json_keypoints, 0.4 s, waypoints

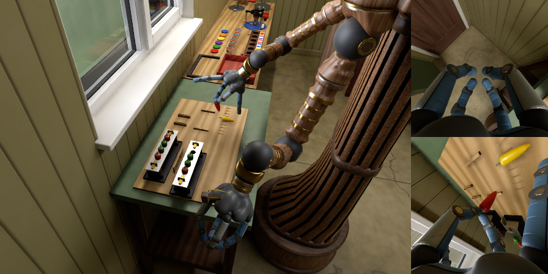R 575 104 177, 59 22 -78, -35 93 -1, 3, tips 0 -12 179, 143 0 161, 0 11 179, -142 0 160. L 314 817 211, 22 53 -82, 96 4 29, 25, tips 0 22 179, 22 0 179, 0 -22 179, -22 0 179. Camera 186 1207 981, 28 -69 -67, -92 -39 2
{"right": {"points": [504.2, 78.4, 270.9, 578.8, 93.5, 177.4, 570.5, 115.1, 177.2], "thumb": [0.0, -11.8, 179.1], "index": [142.7, 0.0, 160.6], "middle": [0.1, 10.9, 178.7], "ring": [-142.0, 0.0, 160.4]}, "left": {"points": [287.6, 752.4, 308.8, 335.3, 817.5, 217.2, 292.5, 815.6, 204.5], "thumb": [0.0, 22.2, 179.2], "index": [21.9, 0.1, 178.7], "middle": [0.1, -22.1, 179.3], "ring": [-22.1, 0.1, 179.1]}}

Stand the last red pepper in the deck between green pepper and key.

{"right": {"points": [501.6, 218.2, 295.3, 572.9, 244.6, 201.9, 563.6, 262.3, 202.0], "thumb": [0.0, -10.6, 178.5], "index": [143.0, 0.0, 160.5], "middle": [0.0, 9.2, 177.7]}, "left": {"points": [287.2, 752.3, 308.9, 335.2, 817.3, 217.4, 292.1, 815.4, 204.5], "thumb": [0.0, 22.7, 179.9], "index": [22.0, 0.2, 178.6], "middle": [0.2, -22.2, 179.4], "ring": [-22.2, 0.1, 179.2]}}
